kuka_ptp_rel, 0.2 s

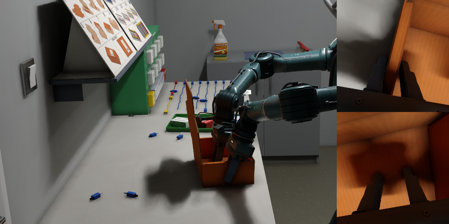R joints 86 11 -100 79 79 -73 60, 518 5 16, 18 3 -98, 19 -98 0, 35. L joints 94 38 -111 111 63 -73 92, 482 164 30, 37 12 -92, 21 -98 -5, 23. Torso joints 380. Base. Camera 454 1658 667, 12 -95 -28, -99 -11 -6

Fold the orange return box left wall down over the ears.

R: PTP_REL {A1 0.02, A2 0.03, A3 0.00, A4 0.10, A5 -0.03, A6 -0.01, A7 0.07}
L: PTP_REL {A1 -0.03, A2 2.94, A3 0.74, A4 1.55, A5 -0.30, A6 2.98, A7 -1.72}
L: GRIP(13.8)
